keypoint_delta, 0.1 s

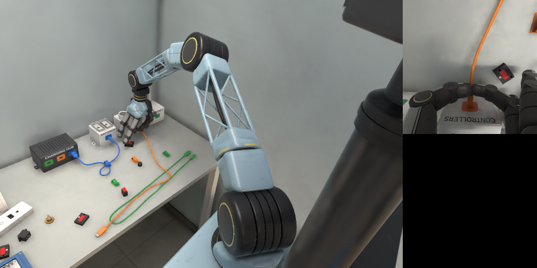R -200 835 1150, -1 100 1, -67 0 -74, 0, tips 0 -9 159, 30 108 170, 0 11 161, -30 94 176. Base. Camera 879, 7 58 81, 99 -12 0

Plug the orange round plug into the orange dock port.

R501500500502500503496500496t500508493i500503497m500484489r500508496 B500500500
